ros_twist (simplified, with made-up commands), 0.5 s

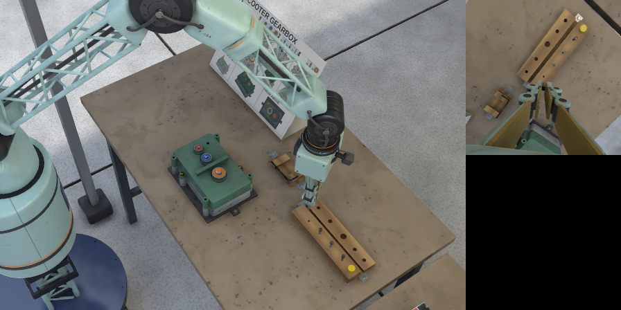R 688 -500 154, 0 0 -100, -86 -51 0, 7. Camera 6 -1146 1547, 33 50 -80, 84 -55 0

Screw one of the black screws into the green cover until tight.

twist: {linear: {x: -0.104, y: 0.171, z: 0.065}, angular: {x: -0.01, y: 0.00, z: 0.15}}
gripper: {position: 0.000}
